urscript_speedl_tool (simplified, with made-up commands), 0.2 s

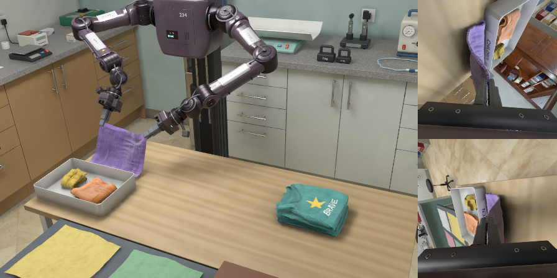R -490 828 1715, -32 73 -60, 35 69 64, 3. L -290 831 1596, -87 48 -12, -32 -74 -59, 3. Base. Camera 985, -2 47 88, 100 5 0

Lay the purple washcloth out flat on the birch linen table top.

right: speedl(in_tool([-0.001, 0.137, 0.006, 0.18, 0.01, 0.00]), a=5)
right: rq_move(247)
left: speedl(in_tool([-0.015, -0.140, -0.007, 0.01, 0.13, 0.26]), a=5)
left: rq_move(247)
set_base([0.000, 0.000, 0.00])
